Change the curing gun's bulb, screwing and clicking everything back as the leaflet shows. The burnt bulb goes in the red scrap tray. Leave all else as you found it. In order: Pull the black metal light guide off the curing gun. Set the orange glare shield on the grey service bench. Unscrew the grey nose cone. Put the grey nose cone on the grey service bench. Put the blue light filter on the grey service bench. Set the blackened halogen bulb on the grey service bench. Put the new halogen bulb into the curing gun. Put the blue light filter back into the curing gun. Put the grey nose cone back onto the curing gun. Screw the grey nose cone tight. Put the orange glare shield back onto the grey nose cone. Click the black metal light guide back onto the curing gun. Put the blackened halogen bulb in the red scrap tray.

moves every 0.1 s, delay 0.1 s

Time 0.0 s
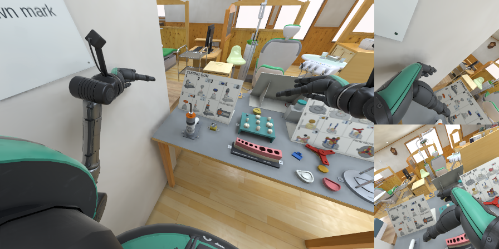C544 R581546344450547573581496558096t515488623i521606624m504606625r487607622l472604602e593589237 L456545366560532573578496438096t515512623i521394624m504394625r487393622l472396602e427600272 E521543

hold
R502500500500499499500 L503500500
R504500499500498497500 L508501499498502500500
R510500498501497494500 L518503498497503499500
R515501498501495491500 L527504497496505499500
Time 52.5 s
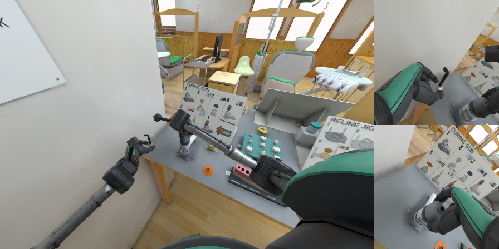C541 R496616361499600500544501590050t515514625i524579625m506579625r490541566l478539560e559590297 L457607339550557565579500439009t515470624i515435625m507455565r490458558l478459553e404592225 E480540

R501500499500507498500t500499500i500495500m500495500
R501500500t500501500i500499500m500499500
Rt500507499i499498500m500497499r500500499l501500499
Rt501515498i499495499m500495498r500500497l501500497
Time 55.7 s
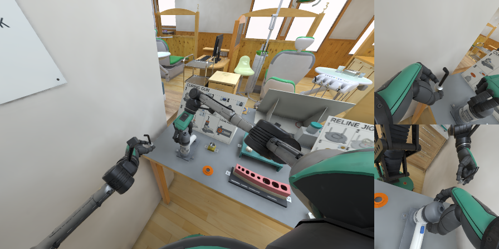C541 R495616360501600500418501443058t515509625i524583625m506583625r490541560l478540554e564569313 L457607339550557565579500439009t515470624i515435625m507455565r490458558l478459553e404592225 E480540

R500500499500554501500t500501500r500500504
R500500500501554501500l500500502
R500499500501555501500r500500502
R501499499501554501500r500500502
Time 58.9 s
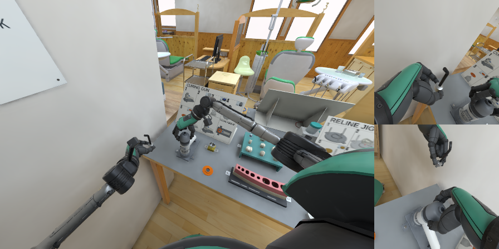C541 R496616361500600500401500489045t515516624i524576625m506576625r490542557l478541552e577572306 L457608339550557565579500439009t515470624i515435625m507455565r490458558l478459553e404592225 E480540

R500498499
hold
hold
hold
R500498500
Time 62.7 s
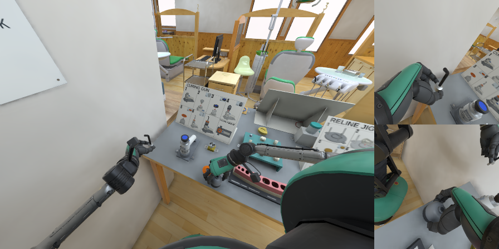C541 R534644320500600500401500488055t515511625i524581626m506582625r490543556l478542551e614556279 L457607339550557565579500439009t515470624i515435625m507455565r490458558l478459553e404592225 E480540

Rr500499504l501498506
Rr500497504l501498504
Rr500498504l500500503
Rl500500502
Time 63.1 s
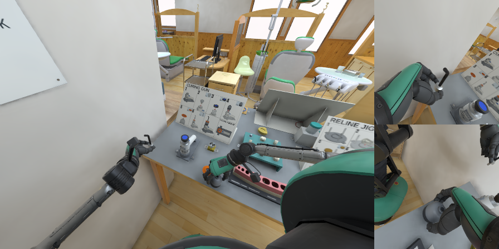C541 R534644320500600500401500488058t515510625i524583626m506583625r490540562l479540557e614556279 L457607339550557565579500439009t515470624i515435625m507455565r490458558l478459553e404592225 E480540

hold
Rr500501501
R500499500t500497500i500503500m500503500r500501501l500500501
R500497500r500501501
R500494500499502501500m500503500l501499501
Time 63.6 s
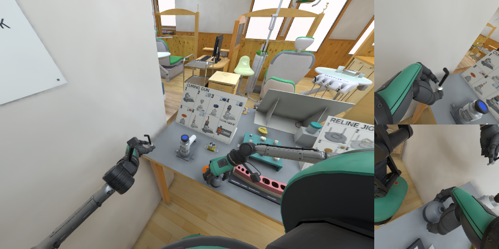C541 R534644320500600500401500488061t515509625i524585626m506584625r490540565l478540559e614555279 L457607339550557565579500439009t515470624i515435625m507455565r490458558l478459553e404592225 E480540

R500489500498505502500r500500501
R500484500498508503500
R500478501497512504500
R499474503496515505500
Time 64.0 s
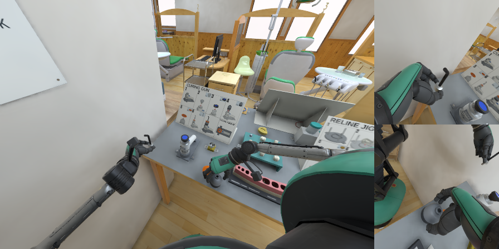C541 R534639320497600498400497496064t515507625i524586626m506586625r490540566l479539560e616548280 L457607339550557565579500439009t515470624i515435625m507455565r490458558l478459553e404592225 E480540

R495473507495517505500
R491474512495517506500
R486475518496517506500
R483476523496518506500
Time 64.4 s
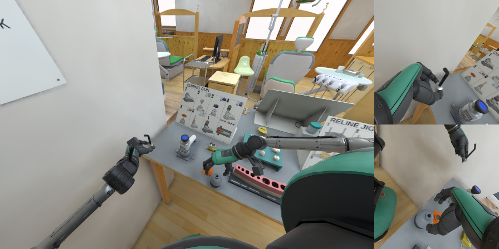C541 R531629323489599493402491518064t515507625i524586626m506586625r490540566l479539560e617539281 L457607339550557565579500439009t515470624i515435625m507455565r490458558l478459553e404592225 E480540

R480476526496518506500
R480477527496518506500
R479477527496518506500
R480478526496518506500
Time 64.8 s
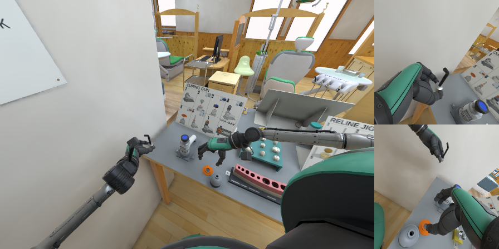C541 R522618334478597491412484545064t515507625i524586626m506586625r490540566l479539560e616544281 L457607339550557565579500439009t515470624i515435625m507455565r490458558l478459553e404592225 E480540

R482480523496518506500
R485483519495518506500
R489487515495518506500
R492490511496518506500
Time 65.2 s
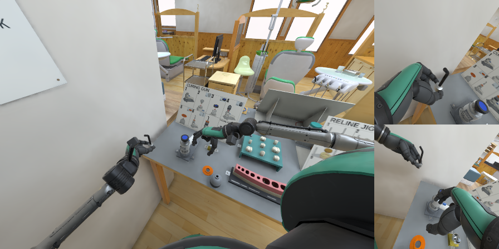C541 R515610343467594491428481567064t515507625i524586626m506586625r490540566l479539560e614550282 L457607339550557565579500439009t515470624i515435625m507455565r490458558l478459553e404592225 E480540

R493491509496518506500
R494493508496518506500
R494494507496518506500e499507499
R494495507496518506500
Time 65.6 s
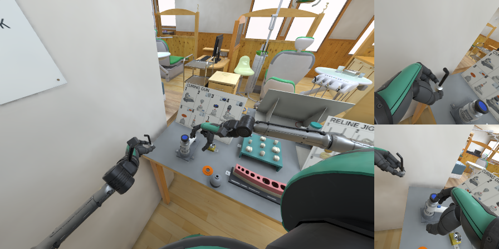C541 R512607347459591495446481582064t515507625i524586626m506586625r490540566l479539560e614552282 L457607339550557565579500439009t515470624i515435625m507455565r490458558l478459553e404592225 E480540

R494496508496518506500
R494497508495518506500
R494498507495518506500
R494499507496518506500
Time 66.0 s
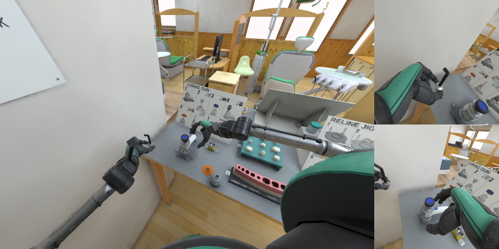C541 R509605350450586501473484595064t515507625i524586626m506586625r490540566l479539560e611561280 L457607339550557565579500439009t515470624i515435625m507455565r490458558l478459553e404592225 E480540

R495500507496518506500
R495501507496519506500
R494500507496519506500
R494500507496518506500
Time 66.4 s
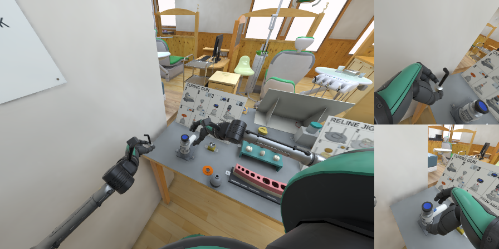C541 R507605354444582510500489599064t515507625i524586626m506586625r490540566l479539560e605574277 L457607339550557565579500439009t515470624i515435625m507455565r490458558l478459553e404592225 E480540

R494500507496517506500
R494500506496517506500
R494500506496516505500
R495500505496514504500
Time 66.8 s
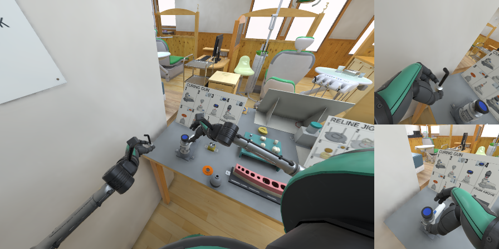C541 R504605357440578519525496597064t515507625i524586626m506586625r490540566l479539560e596585276 L457607339550557565579500439009t515470624i515435625m507455565r490458558l478459553e404592225 E480540

R496500504498510503500
R498500502499506502500
R499500501499503501500
hold
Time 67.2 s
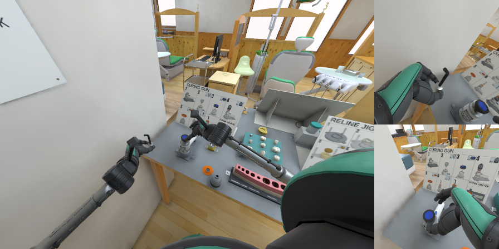C541 R503605358440576524538500593064t515507625i524586626m506586625r490540566l479539560e591589276 L457607339550557565579500439009t515470624i515435625m507455565r490458558l478459553e404592225 E480540

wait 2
Rt500499500i499501500m500499500
Rt500495500i498506500m499489498
Rt500488500i495513500m499467480
Rt500484499i494516499m500460461
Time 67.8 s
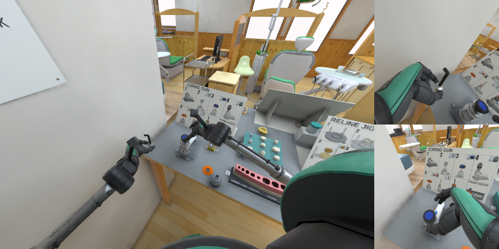C541 R503605358440576524538501593065t515505625i523590626m506580624r490540566l479539560e591589276 L457607339550557565579500439009t515470624i515435625m507455565r490458558l478459553e404592225 E480540

Rt500485498i493513498m501470457
Ri496507498
hold
Rm500499494
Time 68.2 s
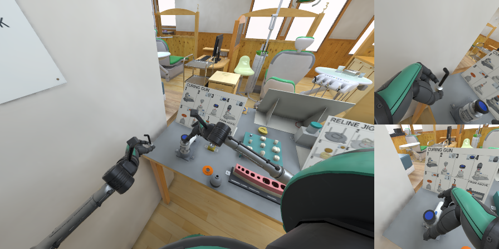C541 R503605358440576524538501593070t515489623i516605624m506544581r490540566l479539560e591589276 L457607339550557565579500439009t515470624i515435625m507455565r490458558l478459553e404592225 E480540

Rm500500495
R500501500t500510502i499495502
R499503501t500516502i499489502
R498504501t500516501i499489501e499499502
